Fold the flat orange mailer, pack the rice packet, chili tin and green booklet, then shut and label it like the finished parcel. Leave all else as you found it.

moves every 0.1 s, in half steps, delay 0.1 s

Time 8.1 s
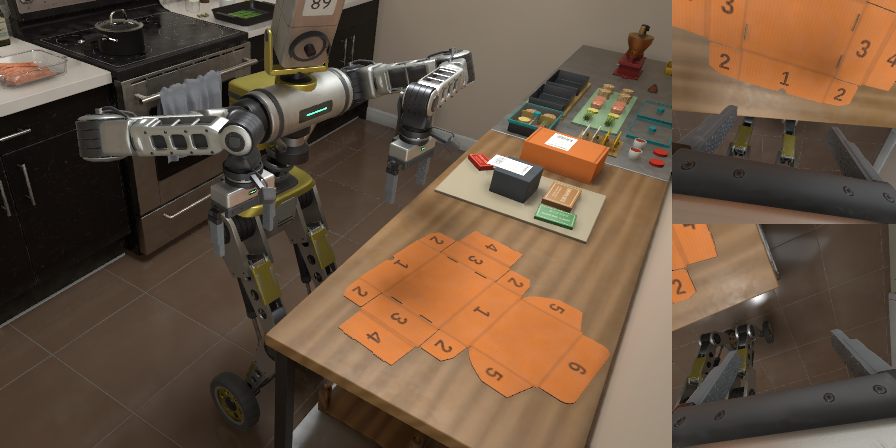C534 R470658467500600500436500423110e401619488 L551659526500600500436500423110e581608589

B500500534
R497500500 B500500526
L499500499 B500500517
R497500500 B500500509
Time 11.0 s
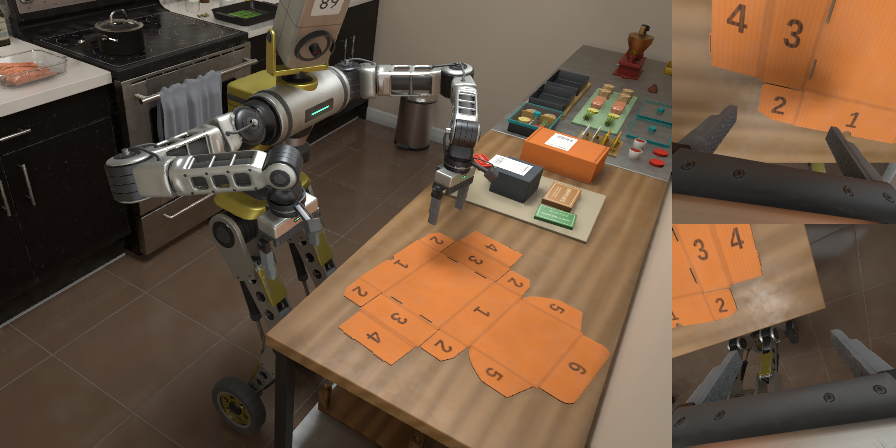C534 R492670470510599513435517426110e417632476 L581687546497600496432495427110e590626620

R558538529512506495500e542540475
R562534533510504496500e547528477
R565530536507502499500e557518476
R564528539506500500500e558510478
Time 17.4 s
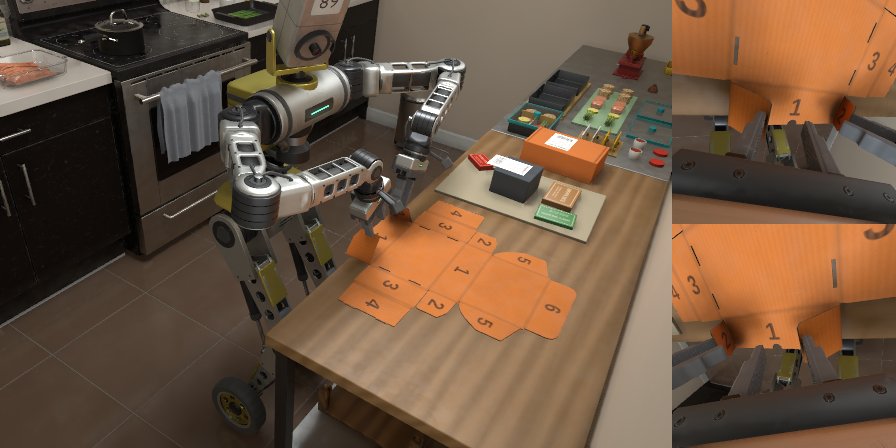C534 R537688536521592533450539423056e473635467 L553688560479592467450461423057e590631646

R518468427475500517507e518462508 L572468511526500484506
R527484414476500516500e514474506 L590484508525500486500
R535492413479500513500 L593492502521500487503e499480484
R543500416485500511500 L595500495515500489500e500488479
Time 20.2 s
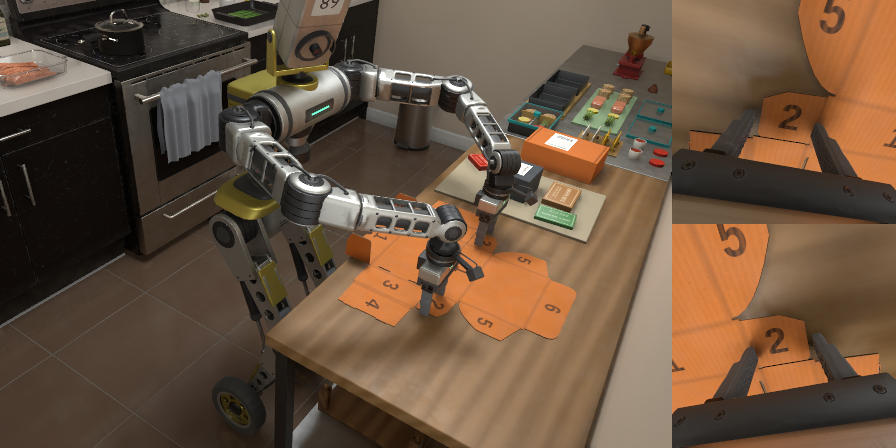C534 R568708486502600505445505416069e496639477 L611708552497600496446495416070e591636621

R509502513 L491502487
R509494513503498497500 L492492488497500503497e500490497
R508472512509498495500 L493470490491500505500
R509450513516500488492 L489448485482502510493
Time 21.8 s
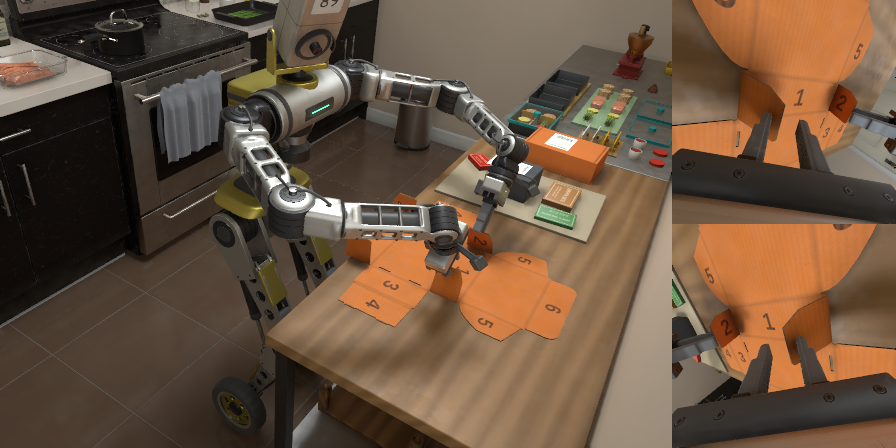C534 R579692503531581549455558432031e489644474 L600692535468582452456442431031e591641628

R512554516490500507500 L488552484510500493500
R507552507488500508500 L495554491510500493500
R501534501 L500534497506500495500
R500506500496500504507 L501506501504500496507
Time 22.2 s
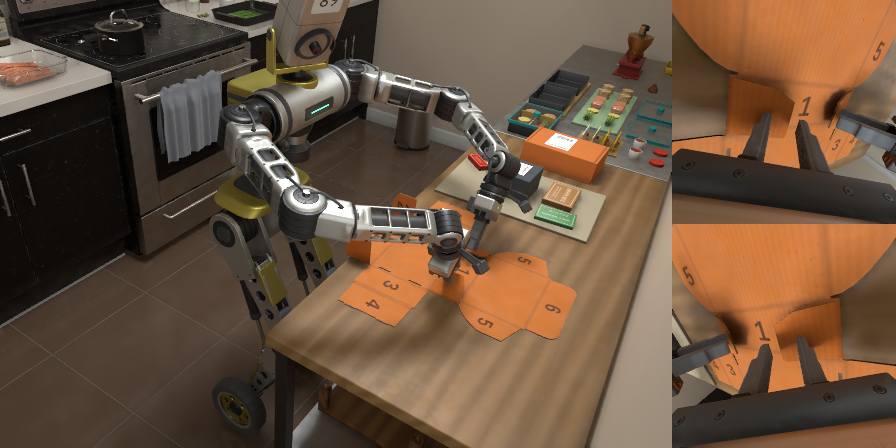C534 R581701507529585544454552428031e495646477 L597701531471585456454448428031e591644622

R500464500491500505500 L500462500509500495500
R499426499485500511510 L501424501516500491509
R490404495481500512500e510460502 L498406510518500487500e501426486
R476416492479500513512e504430499 L497418524521500487512e499454496
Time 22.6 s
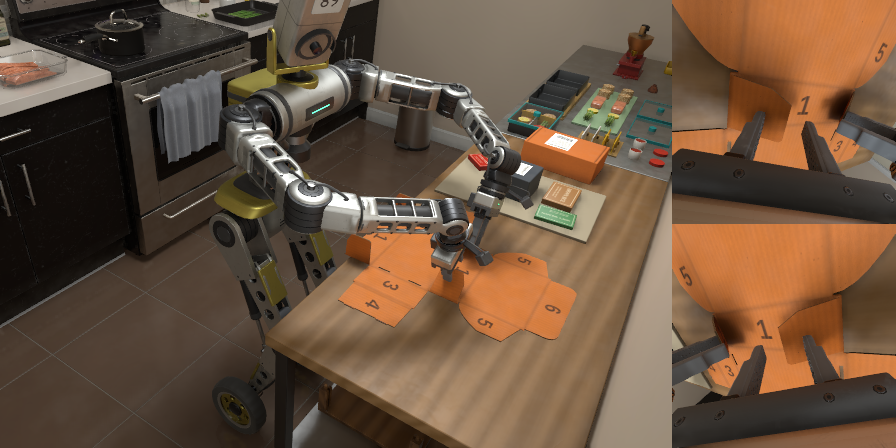C534 R582695507524590537451544425047e497641478 L597695531476590463451456425047e591638620

R450446477475500517500 L501446555526500484500e499446517
R425470465472500520505 L502472584528500483505e499438538
R409494458476500516500 L503490599524500484500e501458561
R406500452484500512503 L507500604519500488503
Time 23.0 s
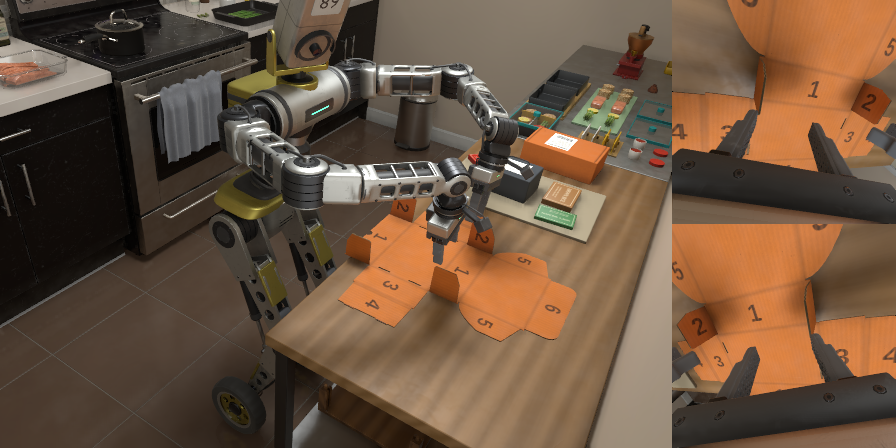C534 R571683503513597520447523418064e494629476 L597683542487597480447476419064e591625624

R406508450487500509500 L511508605515500492500
R408512448490500509503 L511512605510500493503
R408512448491500508500 L511514605510500493500
R411518451493500507500e422498482 L510518601510500493500
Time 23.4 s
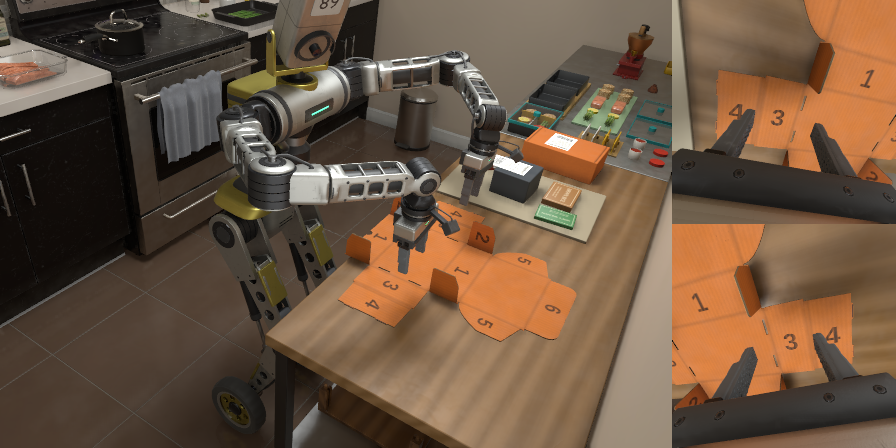C534 R554684493507599509446512417070e478627469 L598683561493599490446488417070e590624641

R424544458494500505500 L509542586
R444564470 L506564564504502499500
R470548484 L504548534
L501516510
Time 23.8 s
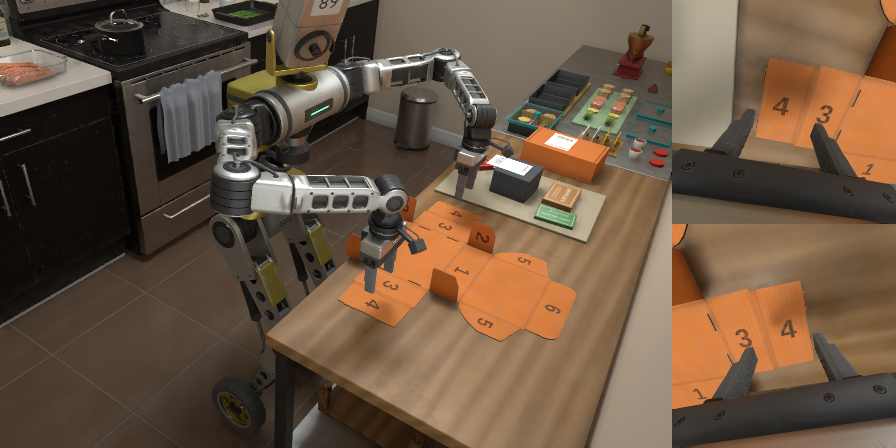C534 R535692483503600504445505416070e463630466 L600692583497600495446494416070e588627655

hold
R500500500 L500502500
hold
L500500500
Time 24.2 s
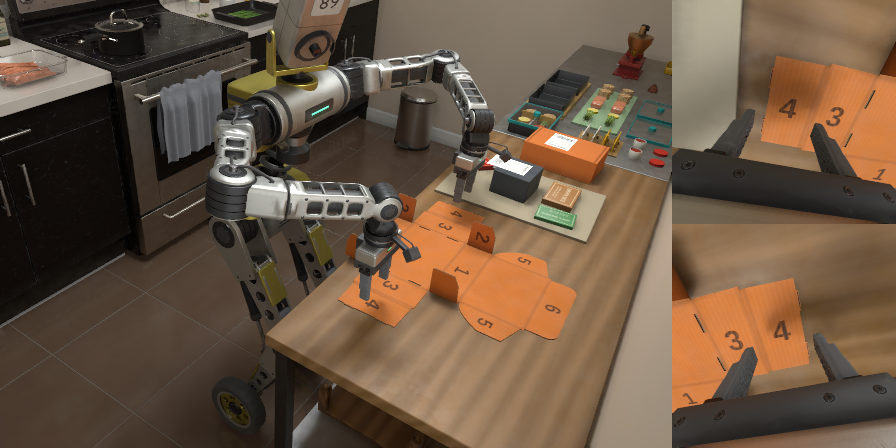C534 R534694482502600504446505416070e462630465 L600695584497600496445495417070e587628656

hold
R500500497
hold
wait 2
R501538501 L499538496
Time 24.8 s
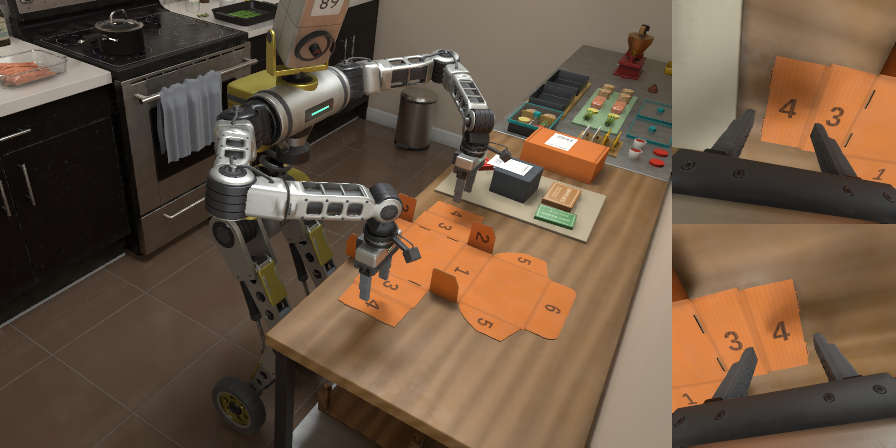C534 R534694482502600504445505416070e462630465 L600694584497600496445495417070e587628656

R503572503 L496572493e506518486
R503574503 L497572494
R503550503 L497550497
R504526507 L495526494
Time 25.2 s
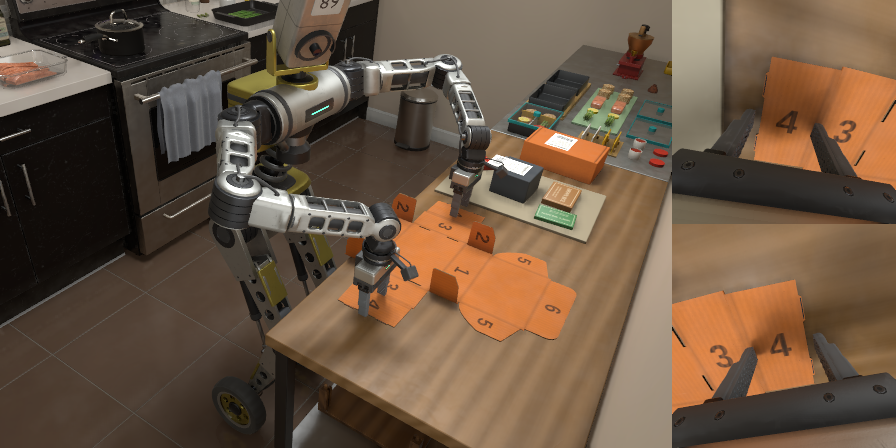C534 R534707482502600505445505416070e464634465 L600707583497600496445495416070e588631654

R508508512 L492508488
R508504515 L491502487
R508494512503498497497 L492492488496500504497
R508474512509498495500 L493472490490500507500
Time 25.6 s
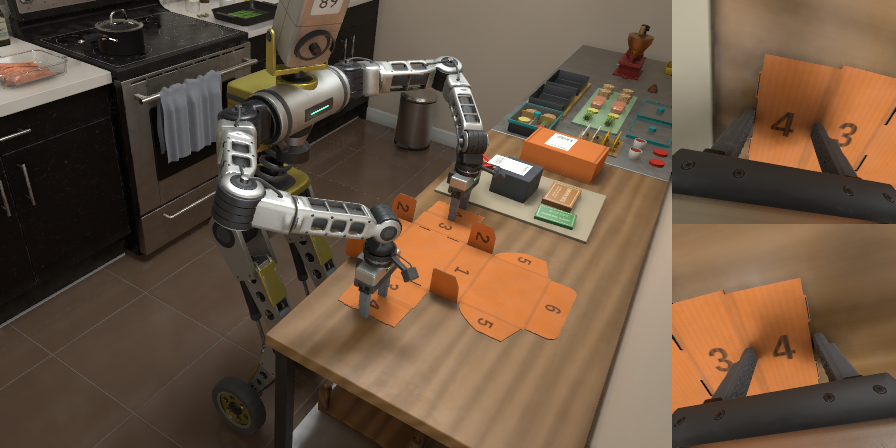C534 R535708483502600503445504416070e466635466 L599708582497600497445496416070e589632652

R508452515516500488494 L492452488484500509495
R512446519525500483500 L488446484476500516500
R516450526532498479494 L483450478468502521493
R517456528535498476500 L483456475465502524500
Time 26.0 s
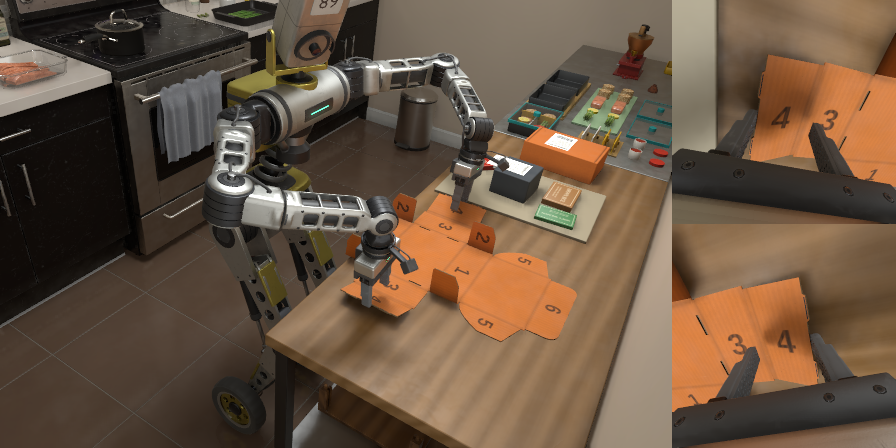C534 R535699484509599514446517418060e461634465 L599699581490599486447483417060e587631657

R521464532535498476493 L479464471465502524493
R521472532535498476500 L478472469465502524500
R524480535537498478493 L476482468466502525494
R525488537537498478500 L475488466468500524500
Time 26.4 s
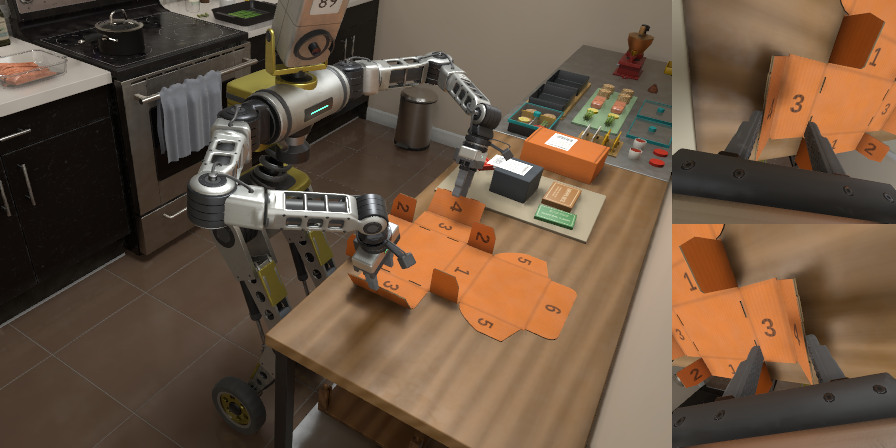C534 R538691488522592533450540423054e454635465 L596691577478591466450460423053e585633664

R526498538534500478495 L475498463469500522494
R526512541524500484500 L471510459478500517500e501514499
R526524541515500492500e516510499 L472522460487500509500e506508486
R518528527504500499500 L483528475497500503500
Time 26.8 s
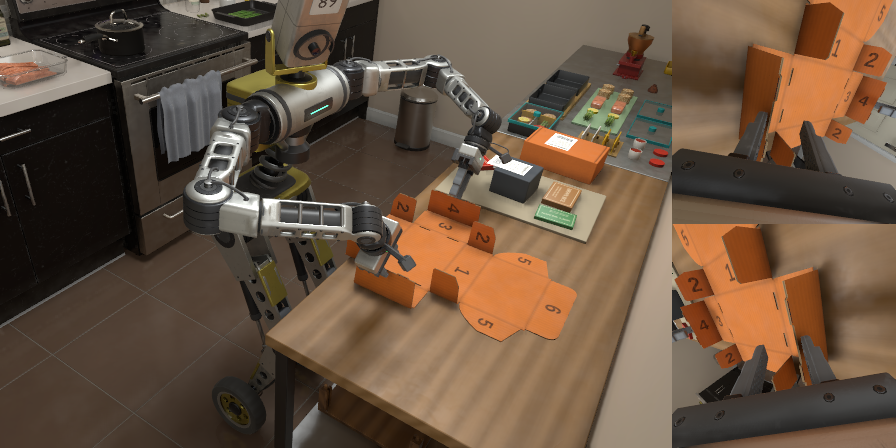C534 R543689496533579552457562434043e452638465 L590689569466578448458438434042e584635665

R503514503496500501493 L497516497503500497494
R487508482490500504500 L510510520509500495500
R478508466488500508488 L524508535512500492488
R474510459487500509500 L529510541513500491500
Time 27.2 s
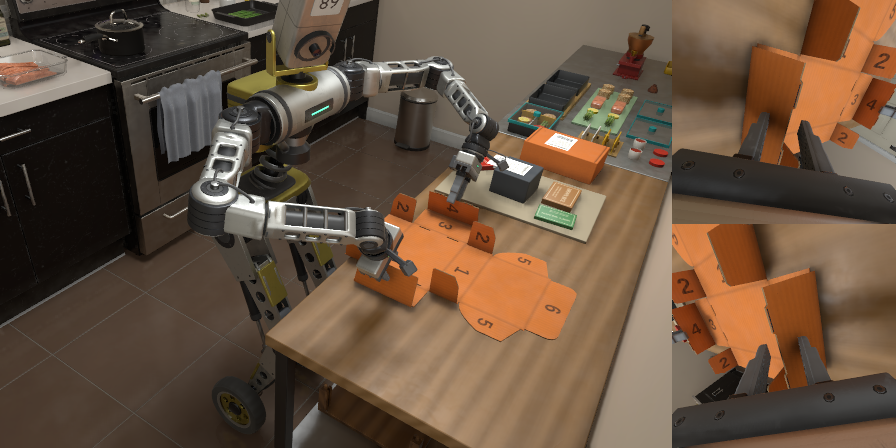C534 R543692495532581549456558432024e454639465 L591692570468581451456441432025e585636664

R472516460488500508476 L526514538512500492476
R475518463491500505500 L524518535509500495500
R484516476497498503500 L516516524503502497500
R496510493 L505510509500502500500
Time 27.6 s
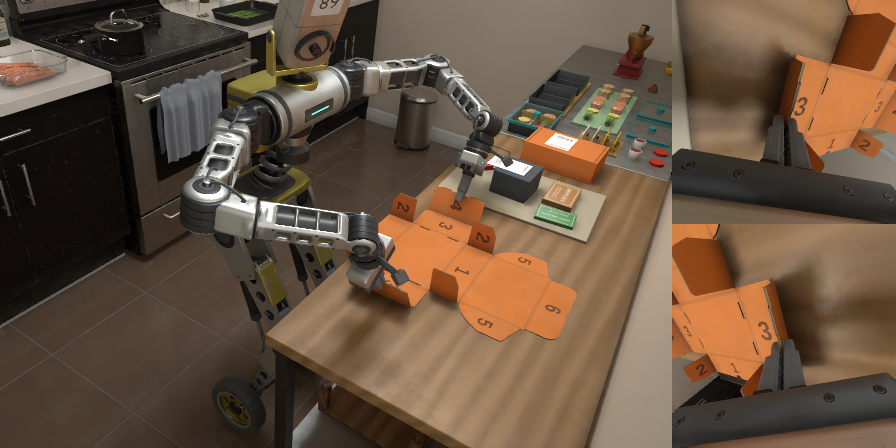C534 R537696486527587541453549427002e451638465 L597695579473587459453450427002e583635667

R499502499500500500500 L503502503500500500500
R503476506491500505500 L496476496509500495500
R508452512484500512500 L491452487516500488500
R516442521479500513500 L486444478518500487500
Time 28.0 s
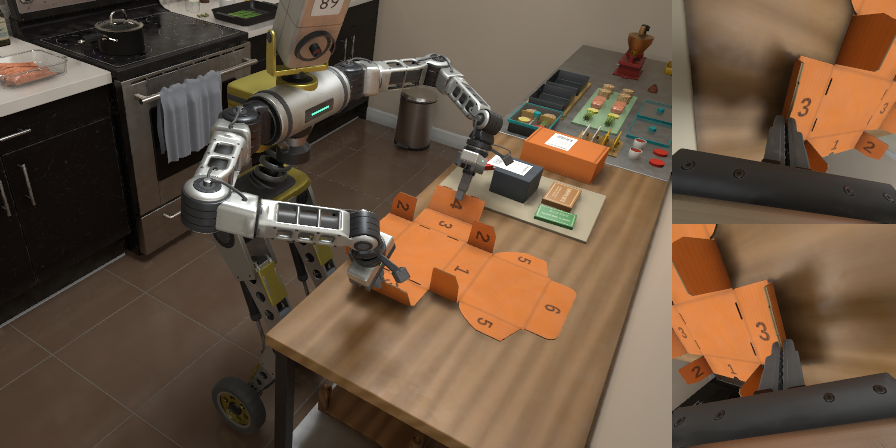C534 R537693487524589538451545425002e451637465 L597693579475589462452455425002e583635666

R520446531481500512500 L482448471518500490500e515462463
R525452540485500511500 L474452462518500490500
R529458544485500511500 L470456457518500490500
R530464546485500511500e566466511 L469464453516502488500
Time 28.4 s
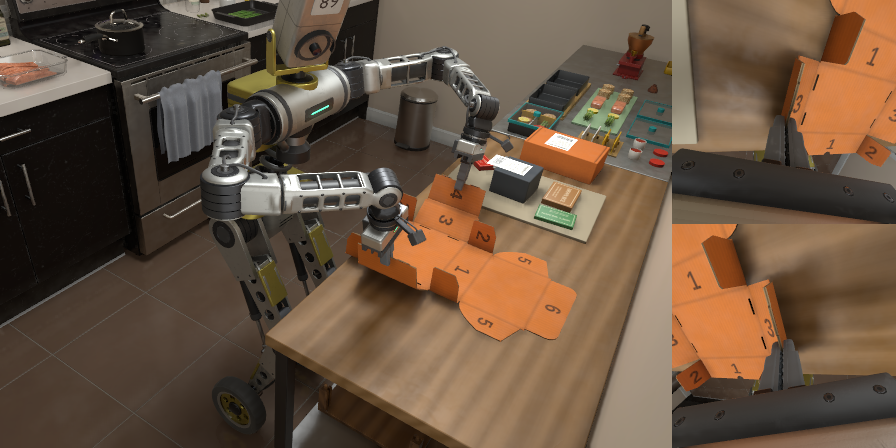C534 R540683491516596525448529420002e460630465 L594683574484596475448470420002e587627658

R533468549484500512500e571460517 L467470451515502489500
R533478551484500512500 L466476450516500491500
R534486553484500512500 L465484446518500490500
R535494554484500512500 L463494444518500490500
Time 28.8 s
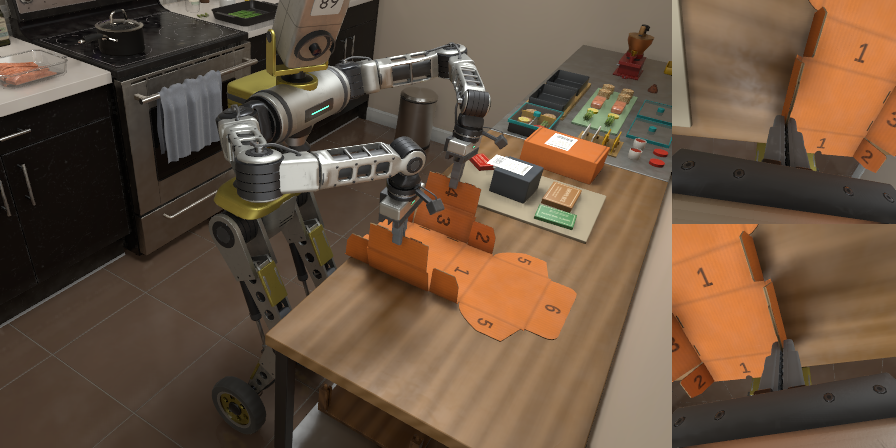C534 R546677501507599511446513417002e475623469 L588677565492599489446486417002e589620643

R534502550485498511500 L466500450516500491500
R522506534491498505500 L478504469509500495500
R509506513499500501500
hold
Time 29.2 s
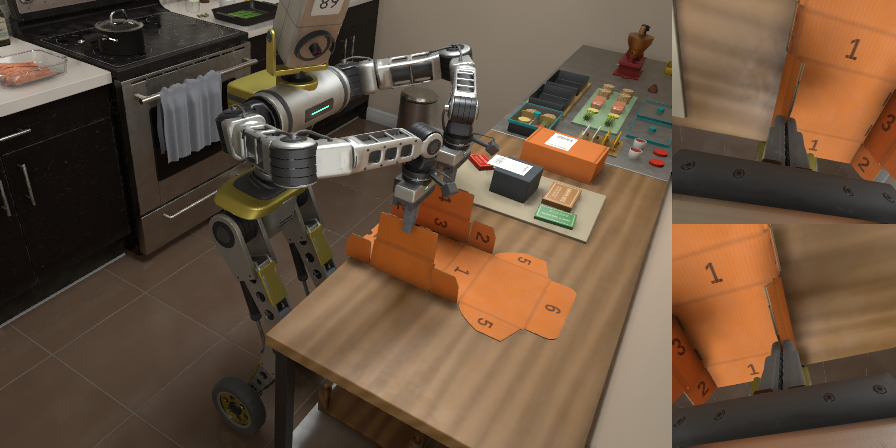C534 R553675511500600499446499416002e490619475 L581676555500600501446501416002e589615626

hold
R500504500501500499520 L499502499499500501520
hold
hold
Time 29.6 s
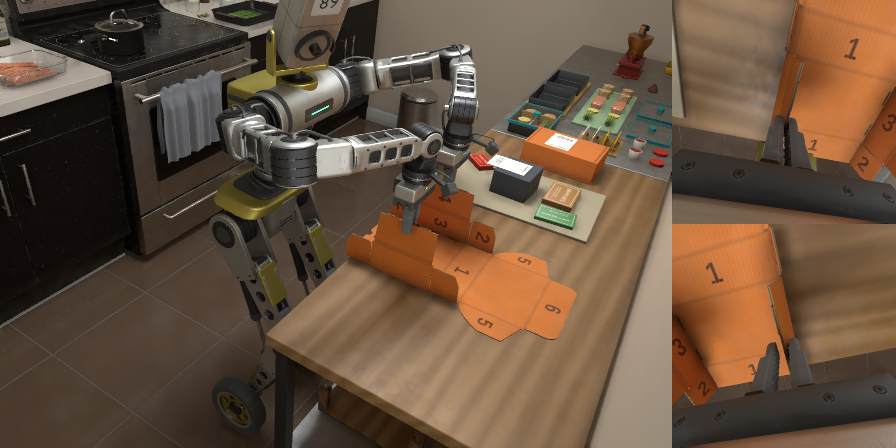C534 R553676511500600499446499416022e490619475 L581676555500600500446500416019e589616626

L500500500500500500500
R497488494503500500508 L505488506499500501508
R491468484506500497500 L512468516496500504500
R484450476506500495510 L517450525493500504510e496482541
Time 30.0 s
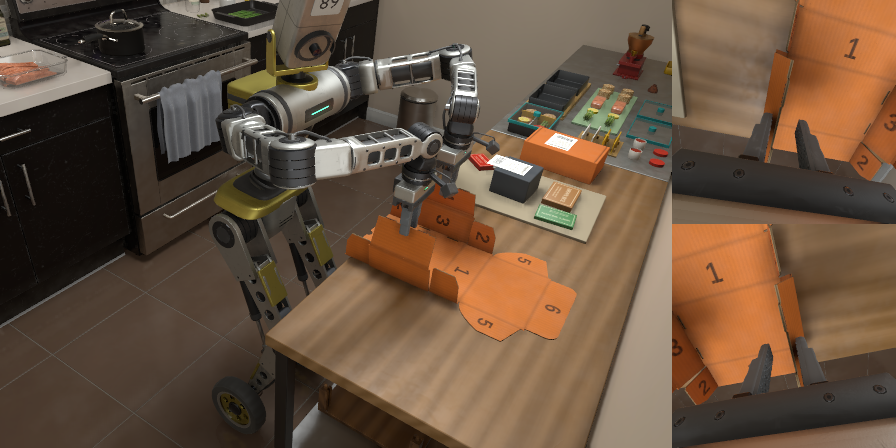C534 R552675510500600500446500416030e489619475 L581675555499600500446499416030e589616627

R482440473507500493500 L517440528493500504500e493478544
R473456500509500495513 L512458516496484504507
R459490544509500495500 L502494496500458503500
R452518575509504495510e476500492 L491522481501438501507
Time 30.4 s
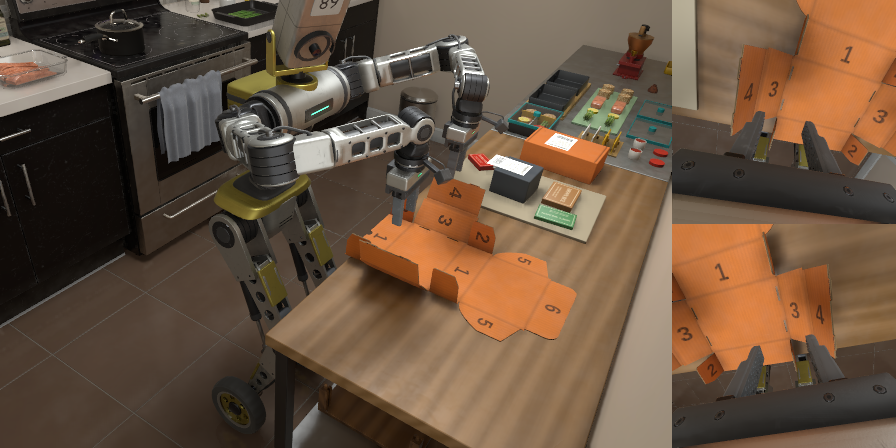C534 R547664508505600507446508416053e481616472 L585665560496600495453493412047e588612635

R455526578509512495500e483500493 L487530477503430500500
R465526566509528495500e488500495 L487530479504430502506
R482530546509548495500 L490530480504430502500
R492532534509560495500 L490530480503430500507
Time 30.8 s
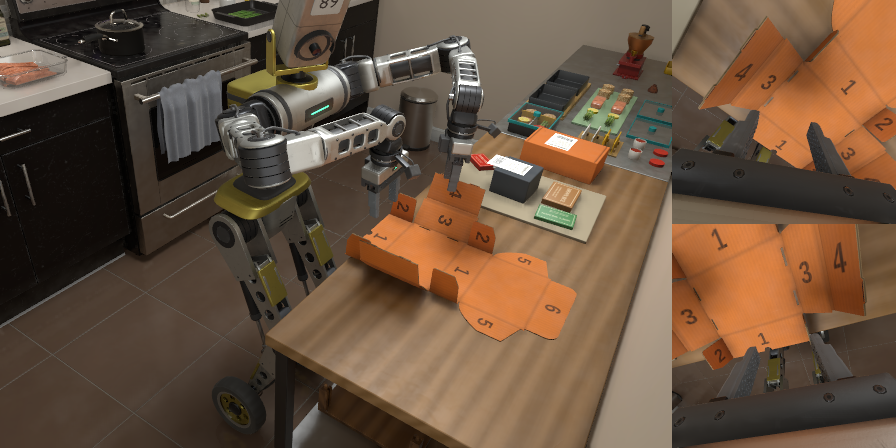C534 R539669522510599511438515423063e477616471 L582670556498600496496496400060e588611630

R494530529509564492500 L488530478503430500500
R494530529509566492503 L488530478503430500507e495494467
R496530528509566492500 L488530478503430500500
R496532528509566495503 L487528479503430500506
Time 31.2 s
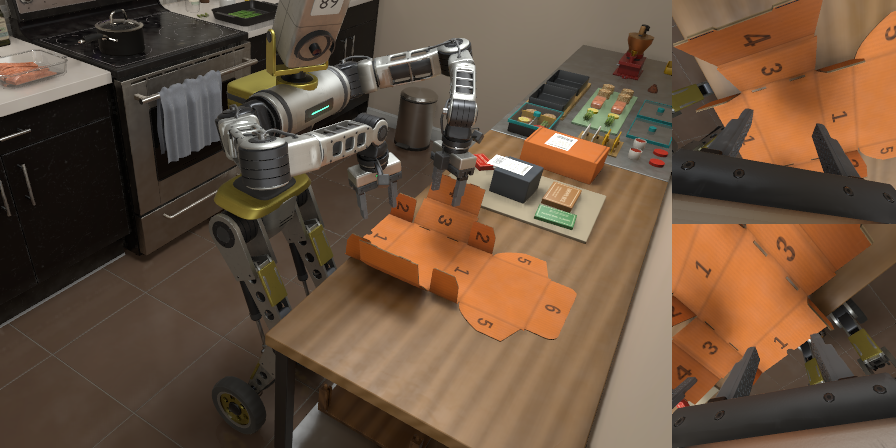C534 R537676530521597510409523466066e477617470 L580677550500600498552498415074e587611623

R493530528509566495500 L487528479501428501500
R493530528507566493500e531498510 L491522484501444501500
R494530527509566492500e536496516 L496510493501474501500
R494530527509566492503e546504521 L500502500500494500500
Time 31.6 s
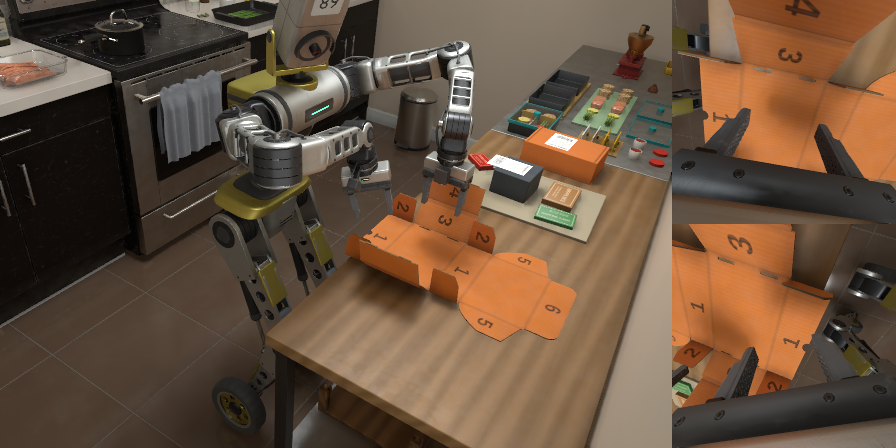C534 R536683536529596503405529513067e482618472 L577682547500600500583500445080e586611617

R491530526507566493500
R492524521507552496500
R498510510504526496500
hold
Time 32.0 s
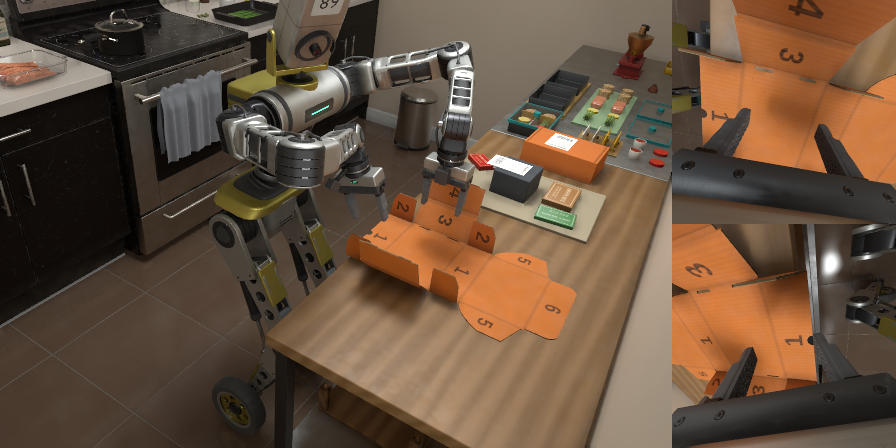C534 R534688540533594495420531551070e492619477 L578683547500600499584500446080e586611617

R500500500500500500500
hold
R500518500497500497500 L500524497500500500509
R500550500493500493500 L503568492
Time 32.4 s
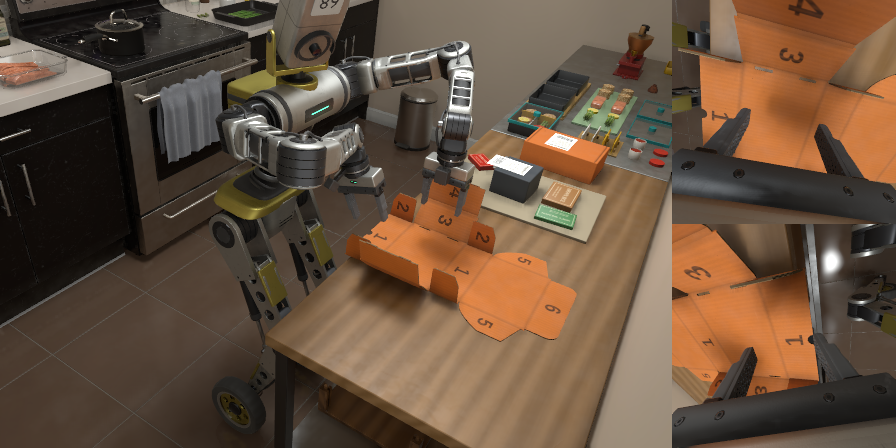C534 R534689540534594495421532552070e493620477 L578683547500600499584500445083e586611617

R500568500493500490500 L505602490e506544473
R501562499493500490500 L505610493
R503550497495500491500 L502592496
R504544496496500493500 L500562497
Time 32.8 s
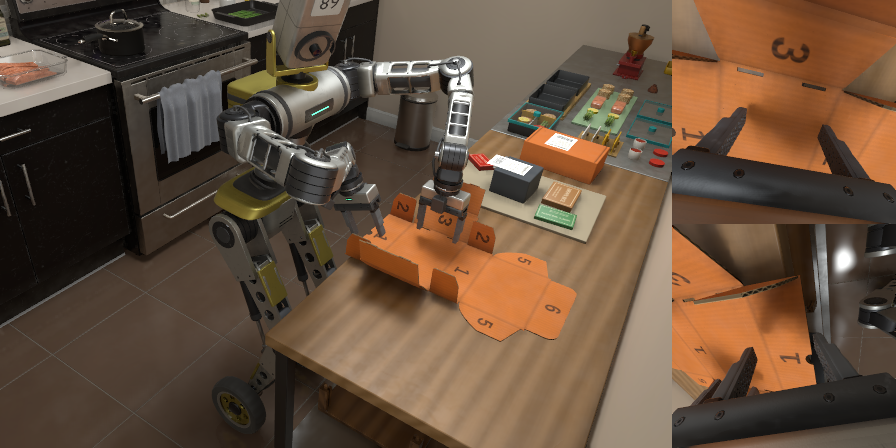C534 R535702540540591490423539550070e498628478 L578704545500600500584500445089e588620612

R507530493 L500534500
R513506491499500499500 L500518500
R515492489
R512486492e496480498
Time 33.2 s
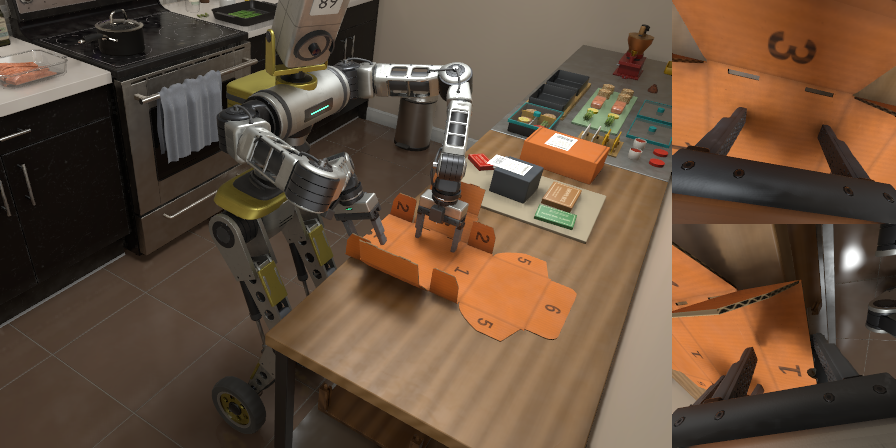C534 R536706539543590489424542549070e498633479 L578708545500600500584500445089e588624611

R512480492
R515474489
R521470487503500503495
R528468483505500509500
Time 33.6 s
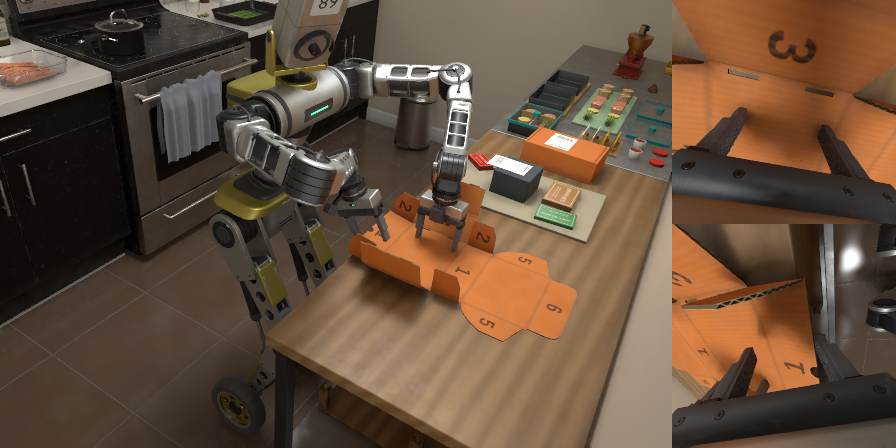C534 R537702538541590490423541549071e497629478 L579708545500600500584500446089e588624611

R534472481511502515492
R532482482516502521500 L496518504500500500503
R531490483519502524487 L494518503500500500503
R526498487518500527500
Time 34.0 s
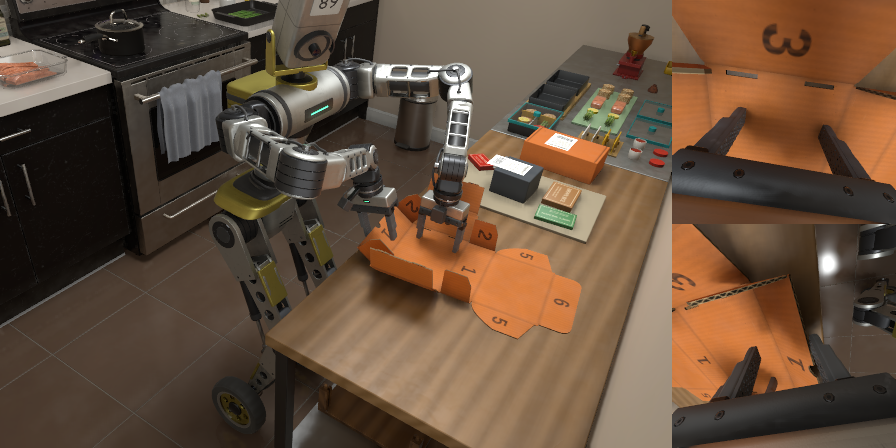C534 R542698535528596498418525552049e493624476 L579708545500600500584500446090e588624610

R522502488518500527475
R522506488517502522500
R516516491512502516494
R507530496e507510502
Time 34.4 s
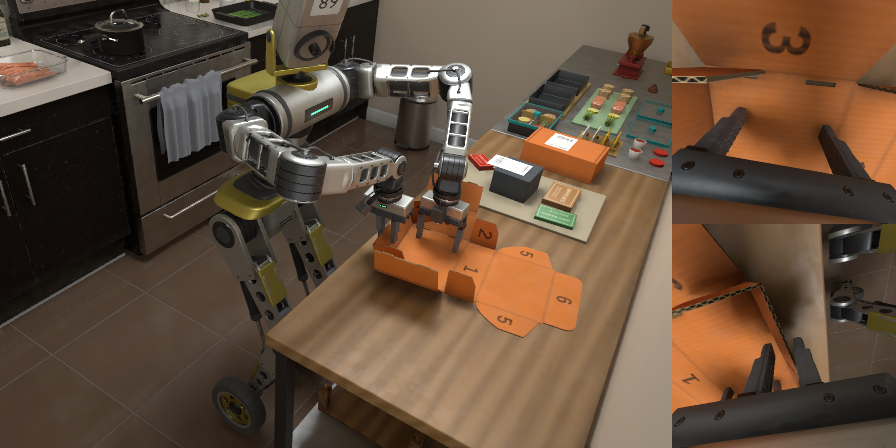C534 R546698533510599511416503554019e493626476 L579708545500600500584500446090e588624610

R501536499501500501495
R499532501
R488538505501500504492
R484536509503500506492
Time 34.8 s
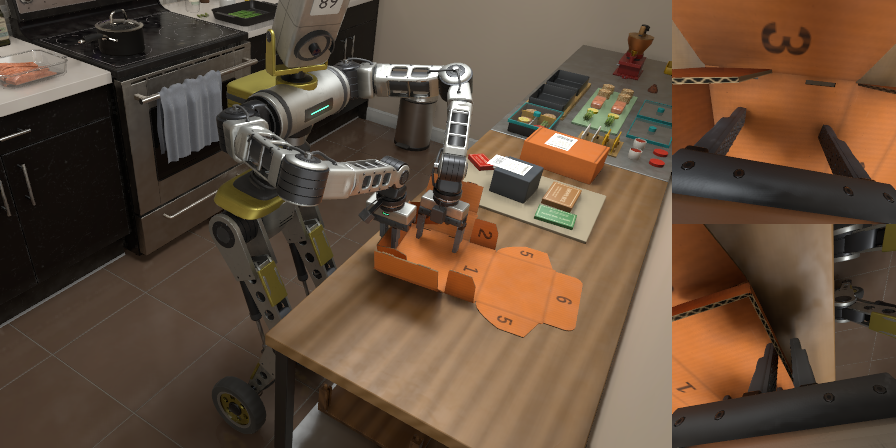C534 R547703532511599511416504554011e494628476 L579708545500600500584500446091e588624610

R480540510502502509495
R483542508502502509490
R484538506 L508502503500500500505
R486538505 L520472501
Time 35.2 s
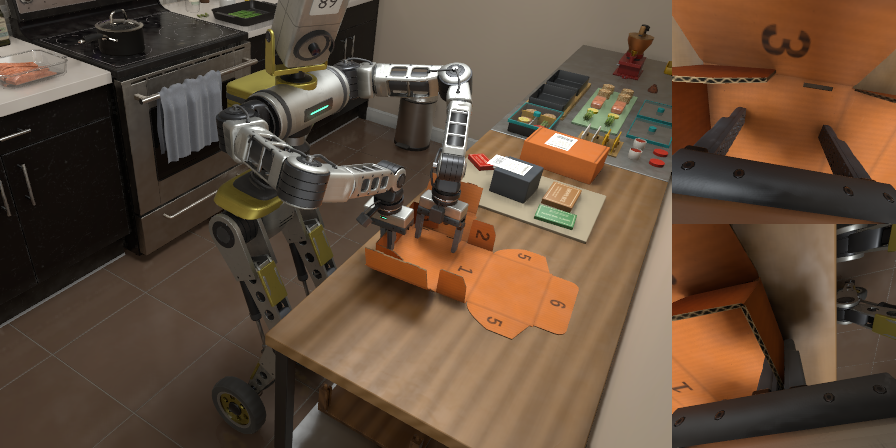C534 R547706533512599510416505553004e494630476 L578708545500600500584500446091e588624610

L544456493499500499505
L565462477
L578480467
L581488465
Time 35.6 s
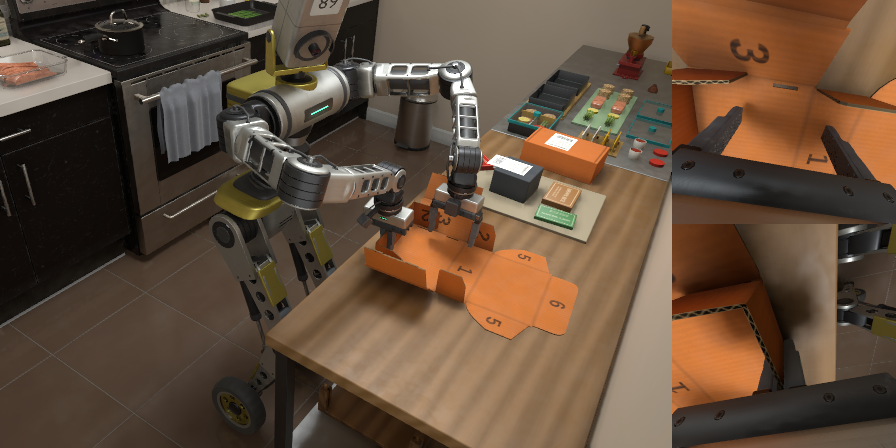C534 R546706533511599510415504552003e495630476 L589701542500600499584500446098e588623611

L576494486
L565504522
L546510537500500500500
L522506521
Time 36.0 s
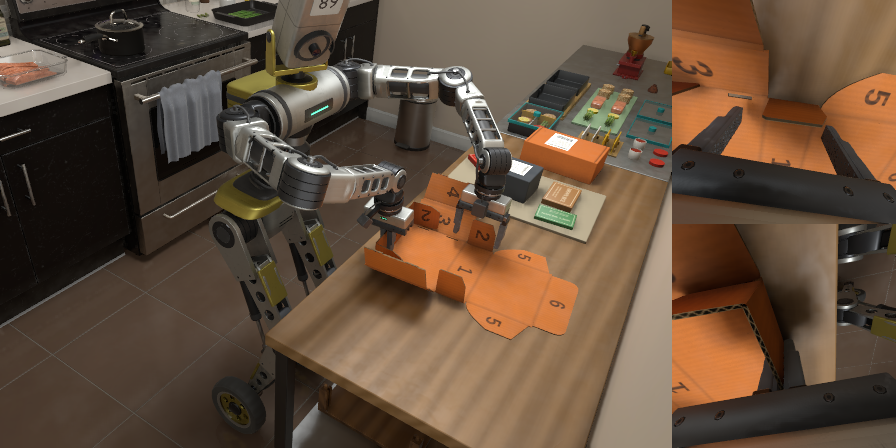C534 R546706533511599510415504552003e495630476 L604700543500600500584500446098e588626609

L505502503
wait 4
L501502499
hold
hold
L500518508500492500500
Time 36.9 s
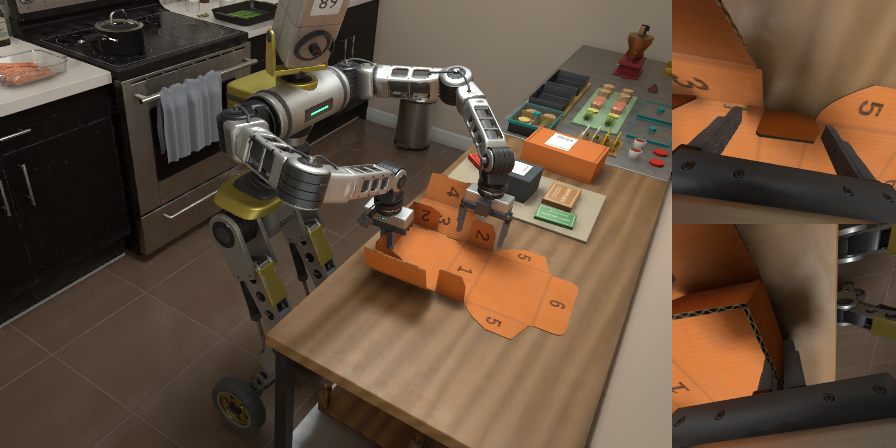C534 R546706533511599510415504552003e495630476 L605701544500600499584500445098e588626612

L496530517500486500500e504502510
L491524516
L485506511500496500500
L485484508
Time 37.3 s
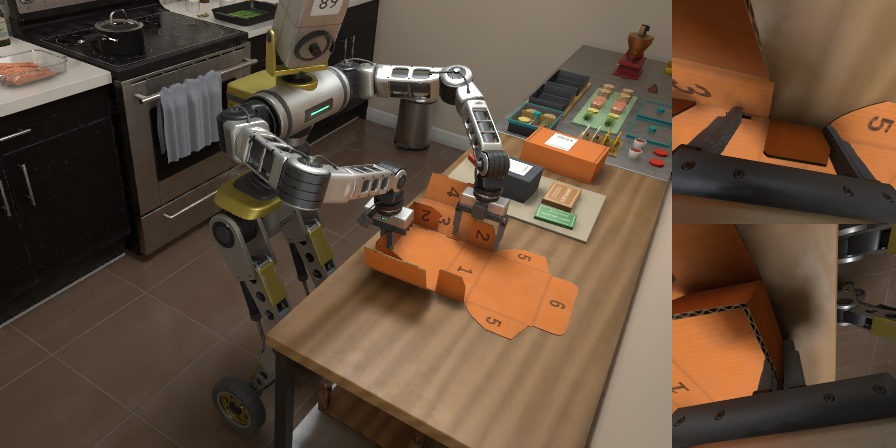C534 R546706533511599510415504552003e494630476 L604705547501600499587499451099e589626613

L481468509
R489532502504506507500 L478460512
L472462514
L469468517
